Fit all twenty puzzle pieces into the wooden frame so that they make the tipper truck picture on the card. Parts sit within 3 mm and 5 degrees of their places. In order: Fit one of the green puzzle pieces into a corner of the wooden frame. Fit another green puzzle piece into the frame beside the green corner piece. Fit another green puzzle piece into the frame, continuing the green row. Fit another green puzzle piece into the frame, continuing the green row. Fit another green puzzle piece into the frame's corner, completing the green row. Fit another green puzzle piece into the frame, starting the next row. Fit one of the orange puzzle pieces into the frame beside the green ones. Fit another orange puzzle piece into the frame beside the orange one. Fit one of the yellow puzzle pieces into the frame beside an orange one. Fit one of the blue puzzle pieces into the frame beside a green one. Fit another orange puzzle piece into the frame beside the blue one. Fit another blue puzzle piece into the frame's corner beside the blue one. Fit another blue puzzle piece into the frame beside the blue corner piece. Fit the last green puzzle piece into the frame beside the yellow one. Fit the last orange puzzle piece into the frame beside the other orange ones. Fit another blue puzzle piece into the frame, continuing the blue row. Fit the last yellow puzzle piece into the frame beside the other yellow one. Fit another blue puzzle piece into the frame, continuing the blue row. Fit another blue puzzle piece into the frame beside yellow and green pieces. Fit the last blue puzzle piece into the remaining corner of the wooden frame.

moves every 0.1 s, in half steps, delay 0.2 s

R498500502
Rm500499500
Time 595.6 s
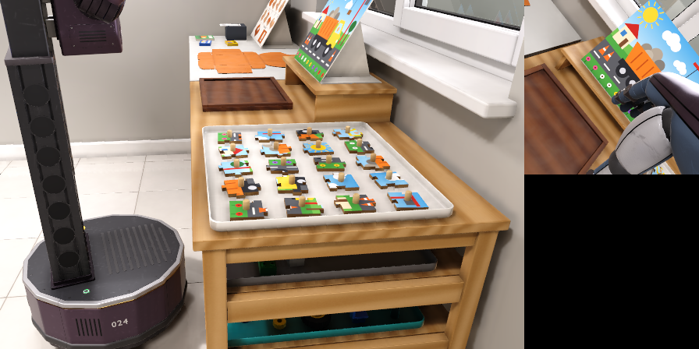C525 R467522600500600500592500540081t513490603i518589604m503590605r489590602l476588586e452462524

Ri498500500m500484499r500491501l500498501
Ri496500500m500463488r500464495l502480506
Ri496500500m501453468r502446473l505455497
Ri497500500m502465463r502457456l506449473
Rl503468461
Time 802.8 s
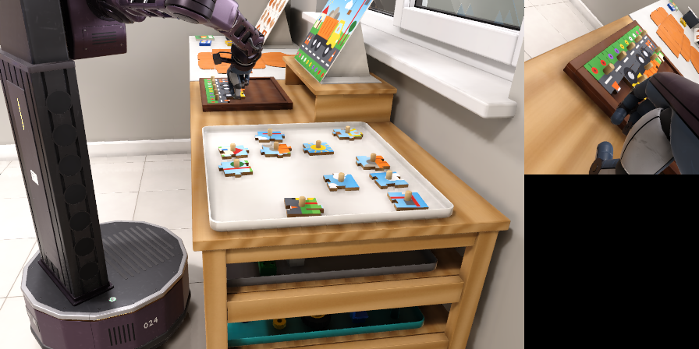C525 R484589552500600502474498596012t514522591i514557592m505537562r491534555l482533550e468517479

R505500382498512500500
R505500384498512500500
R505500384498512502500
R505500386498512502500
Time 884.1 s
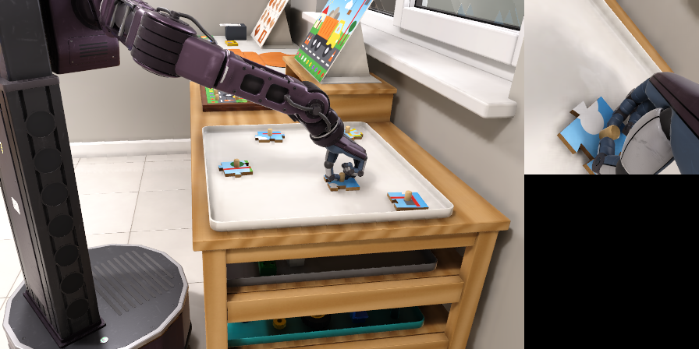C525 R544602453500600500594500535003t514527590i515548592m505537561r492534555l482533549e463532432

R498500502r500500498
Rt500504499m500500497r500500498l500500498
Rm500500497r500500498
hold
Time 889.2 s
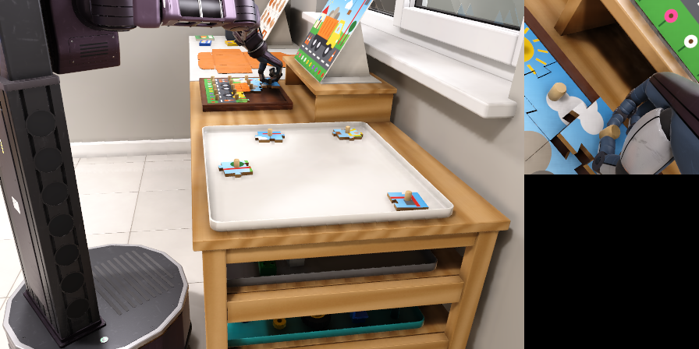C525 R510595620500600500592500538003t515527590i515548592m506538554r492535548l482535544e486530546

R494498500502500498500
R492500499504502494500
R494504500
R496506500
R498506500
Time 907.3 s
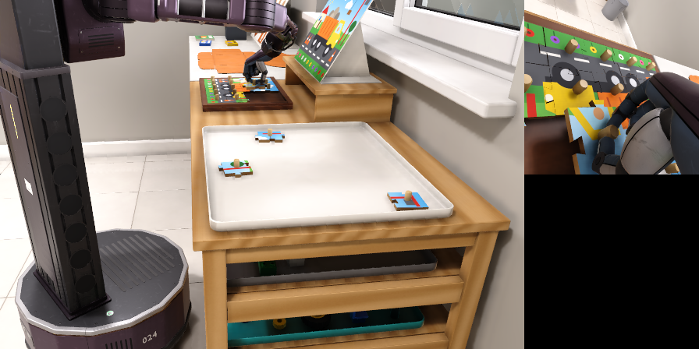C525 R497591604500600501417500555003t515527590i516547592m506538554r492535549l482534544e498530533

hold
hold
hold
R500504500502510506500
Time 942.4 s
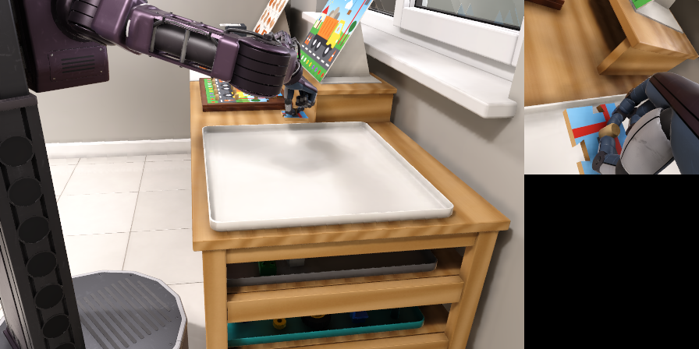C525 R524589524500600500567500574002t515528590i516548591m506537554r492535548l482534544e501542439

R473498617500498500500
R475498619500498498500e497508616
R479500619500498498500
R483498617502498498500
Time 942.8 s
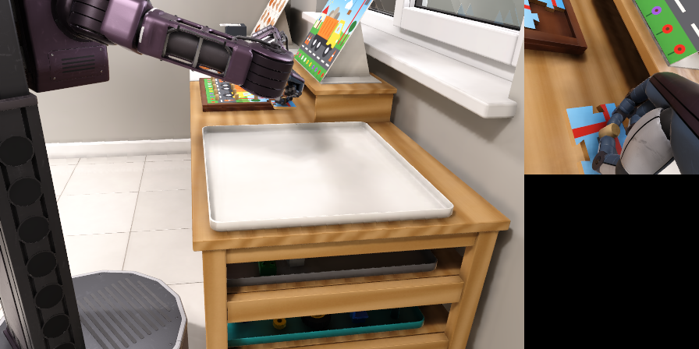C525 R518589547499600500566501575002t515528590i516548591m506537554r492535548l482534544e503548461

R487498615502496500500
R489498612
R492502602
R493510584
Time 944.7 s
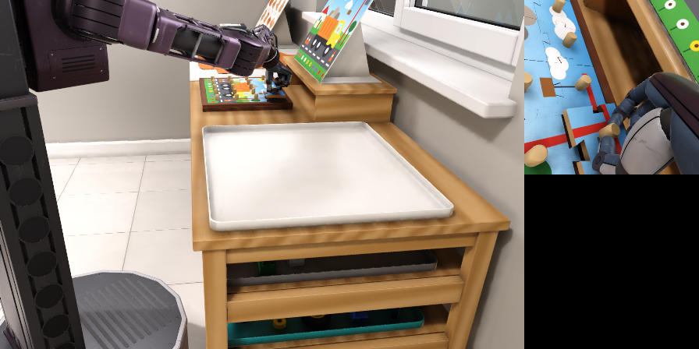C525 R514595590502600501564498576002t515528590i516548591m506537554r492535548l482534544e489548505

R498506500
R498506500
R498506500
R498508500
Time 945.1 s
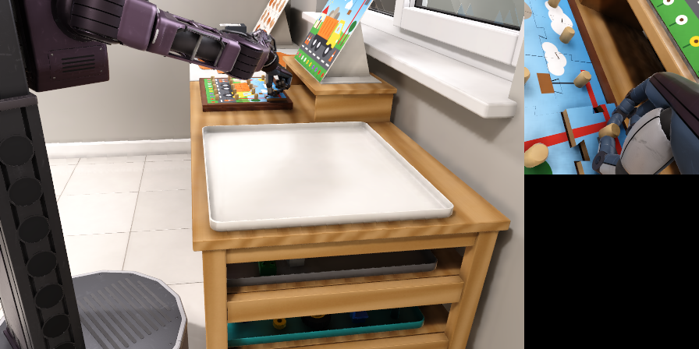C525 R515597590504600503565495575002t515528590i516548591m506537554r492535548l482534544e489550504

R498506500
hold
hold
hold
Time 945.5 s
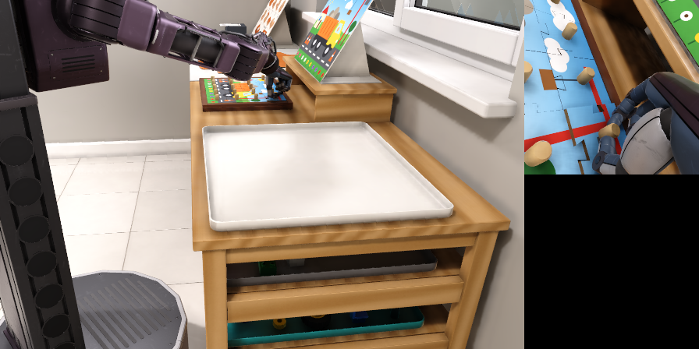C525 R515598590504600503565495576002t515528590i516548591m506537554r492535548l482534544e489551504

R498502502
R498504502500498500500t501502500
Rt500501500i500499500
R498500500t500499500i500501500
Rt500497500i500503500
Rt500495501i500505500
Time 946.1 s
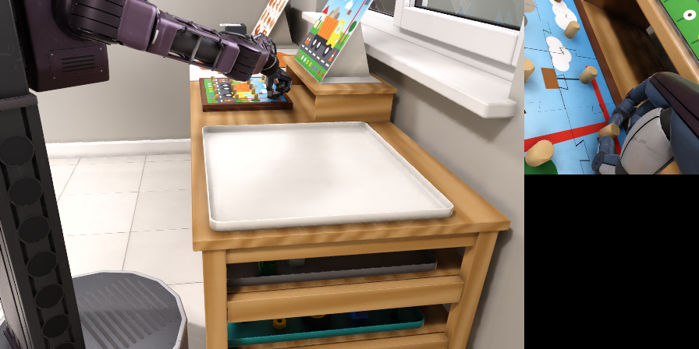C525 R515599591504600503565495576003t515527590i516548592m506537554r492535548l482534544e488551504

Rt499493500i499508500m500499504r500499503l500499503
Rt500497500i499506500m500500505r500499504
Rm500500505r500499502
Rt500501500m500500504r500500502l500500501
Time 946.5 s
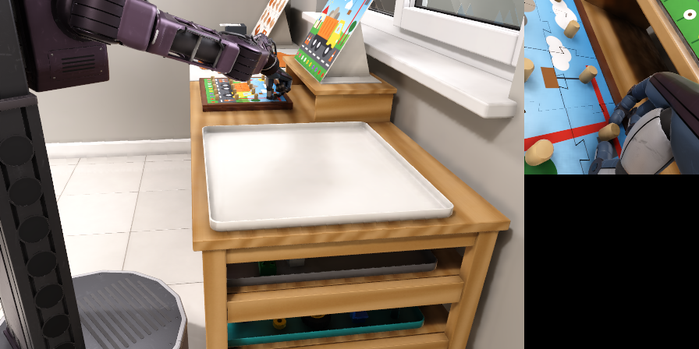C525 R515599591504600503565495576012t514521591i515555592m506537556r492535550l482534545e489551504

Rm500500503r500500502l500500501
R498496500
R498482500r500500502l500500501
R496462500m500500501r500500502l500500501
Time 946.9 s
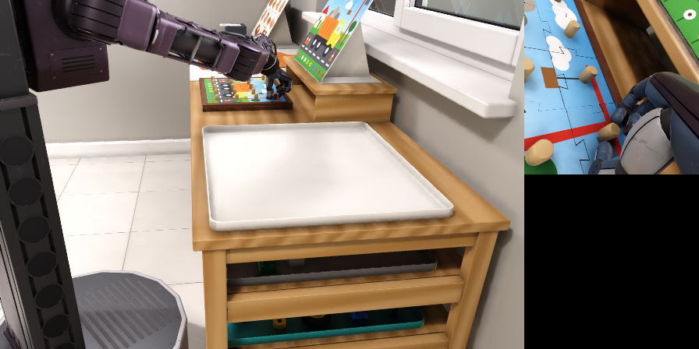C525 R515599591504600503565495576012t515522590i515557592m506537561r492534553l482533547e489551504

R494440502l501500502e514468499
R490424503t499494500i499506500e516458501
R475412508t499491502i499509500
R459408515t499492501
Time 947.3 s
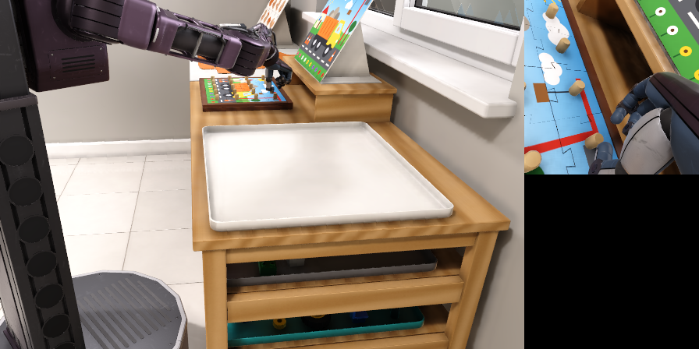C525 R514591591504600503565495576013t514522590i515557592m506537562r492534555l482533549e490548504

R438418526t499496500e497444524
R424432531e492430532
R410456534t500500499e481434541
R403474538e471442542
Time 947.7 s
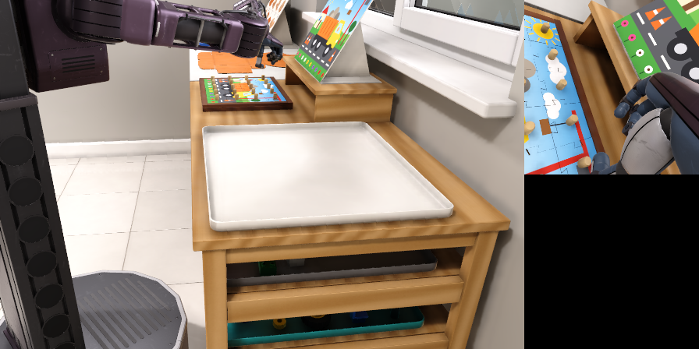C525 R505574595504600503565495576026t513513591i514566592m506537562r492534555l482533549e491539506

R403488538e463450548
R410496536e459468544
R420498531e459482542
R432500526e464486536
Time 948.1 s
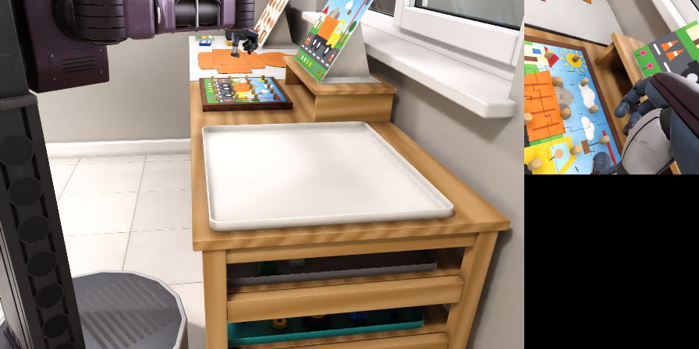C525 R487569602504600503565495576025t513513591i514566592m506537562r492534555l482533549e486526515

R449500519
R463498512
R480500507
hold
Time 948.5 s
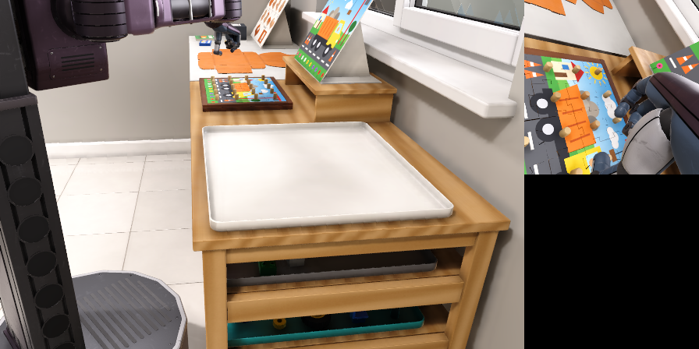C525 R474569607504600503565495576025t513513591i514566592m506537562r492534555l482533549e479523522

hold
hold
hold
hold
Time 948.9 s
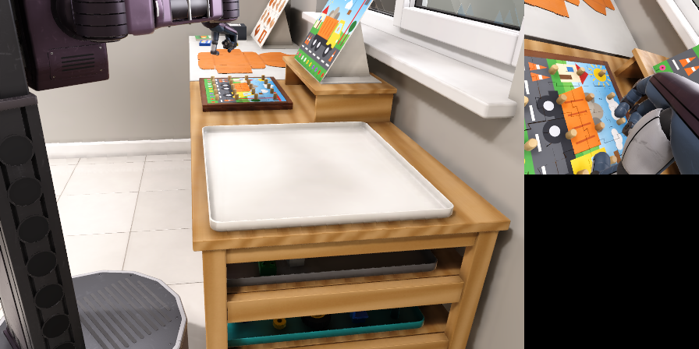C525 R473569607504600503565495576025t513513591i514566592m506537562r492534555l482533549e477523523

hold
hold
hold
hold
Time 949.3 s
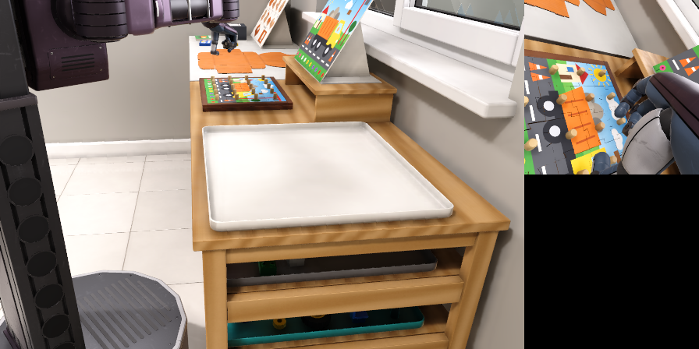C525 R473569607504600503565495576025t513513591i514566592m506537562r492534555l482533549e477523523

hold
hold
hold
hold
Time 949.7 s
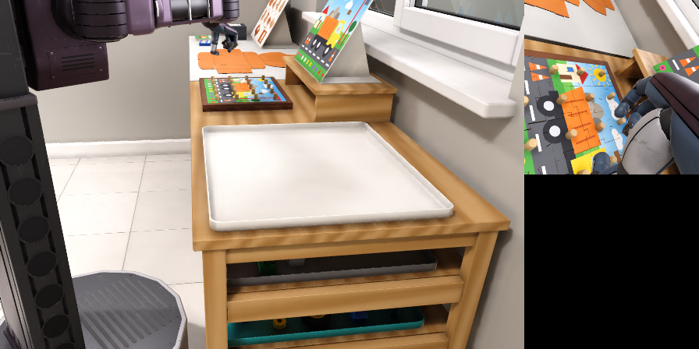C525 R473569607504600503565495576025t513513591i514566592m506537562r492534555l482533549e477523523

done
